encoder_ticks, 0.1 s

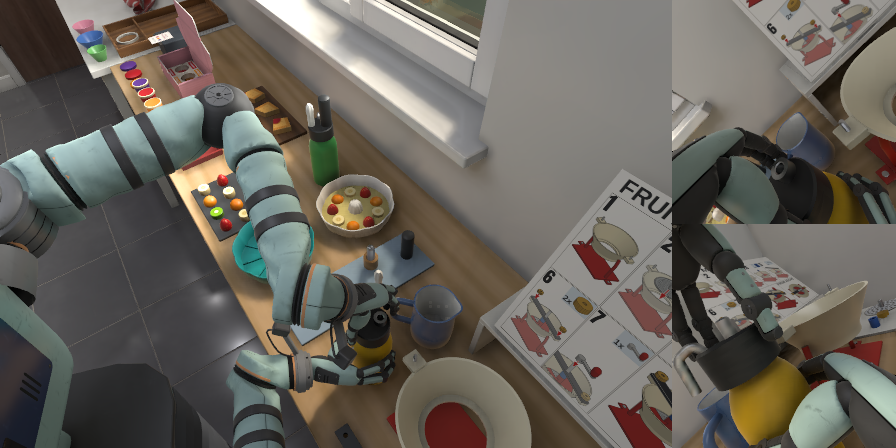R joints 58 -1 -92 71 12 -110 -134, 486 126 896, 79 57 -24, 58 -81 0, 61, tips 13 4 104, 18 76 105, 4 78 105. L joints 86 47 -89 112 83 -106 149, 486 123 973, 0 -1 -100, -90 -44 0, 69, tips 13 2 105, 18 -80 105, 3 -80 105. Torso joints 302. Base. Camera 407 -190 1594, 8 65 -76, 98 -21 -7
2712,2033,1005,2855,2182,802,522,61,13,4,104,18,76,105,4,78,105,3027,2582,1037,3321,2996,847,3744,69,13,2,105,18,-80,105,3,-80,105,302,0,0,2048

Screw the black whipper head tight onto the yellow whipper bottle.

2711,2033,1005,2855,2182,801,522,46,17,47,94,17,47,101,4,62,102,3032,2573,1030,3315,3010,830,3770,69,13,2,105,18,-80,105,3,-79,105,302,0,0,2048
